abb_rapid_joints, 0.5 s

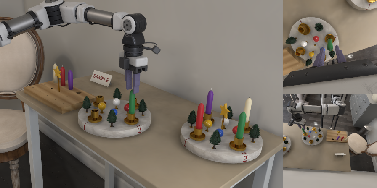R joints 0 106 91 91 74 88 -71, 614 -401 165, 0 -1 -100, -34 -94 1, 34. Torso joints 611. Base. Camera -251 -1058 575, 76 54 -37, 59 -80 5
MoveAbsJ [0.4,105.6,91.1,91.1,74.4,87.8,-71.3], vmax, fine, tool0;
g_MoveTo 33.8;
Set_torso [610.6];
Set_base [0.0,0.0,0.0];

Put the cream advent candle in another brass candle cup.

MoveAbsJ [-10.4,108.5,86.3,97.9,71.3,90.6,-69.1], vmax, fine, tool0;
